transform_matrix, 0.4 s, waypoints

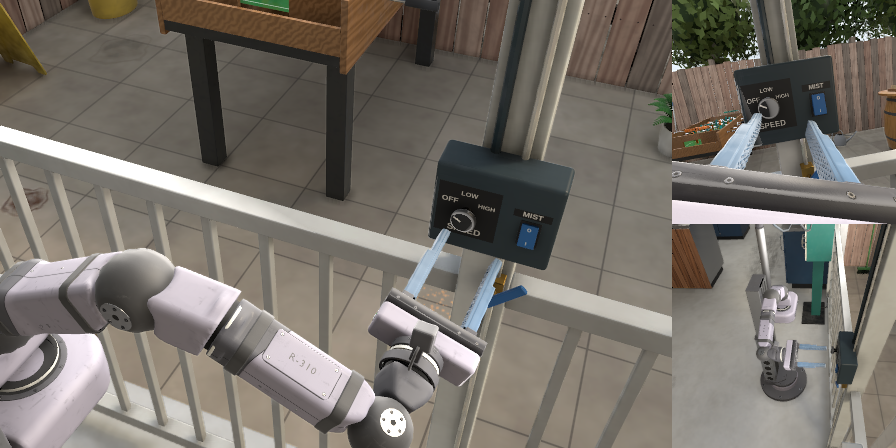R 347 -557 1194, 99 -5 11, -1 -95 -30, 66. Camera -334 -663 1838, 69 30 -66, 41 -91 1
matrix: -0.122 -0.014 0.992 0.347 -0.301 -0.952 -0.051 -0.557 0.946 -0.305 0.112 1.194; gripper: 0.066

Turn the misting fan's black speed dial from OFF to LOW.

matrix: 0.010 0.018 1.000 0.371 -0.166 -0.986 0.020 -0.540 0.986 -0.166 -0.007 1.220
